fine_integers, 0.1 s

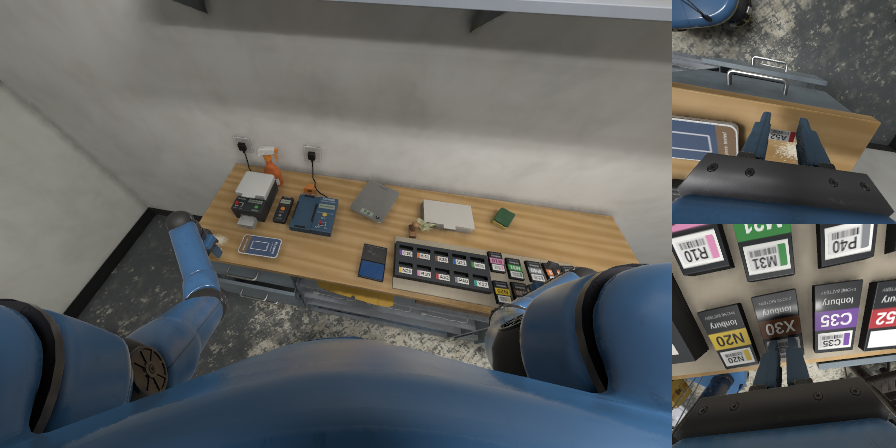R 264 -702 38, 1 0 -100, -21 -98 0, 13. L 513 466 52, 1 0 -100, 25 97 0, 37. Base. Camera 99 -1 869, 54 -3 -84, -6 -100 0
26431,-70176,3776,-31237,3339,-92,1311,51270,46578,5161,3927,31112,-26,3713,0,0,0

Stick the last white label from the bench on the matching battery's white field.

26448,-70171,3349,-31221,3332,-97,1312,51309,46465,5212,3943,31112,-12,3229,9,-22,-1
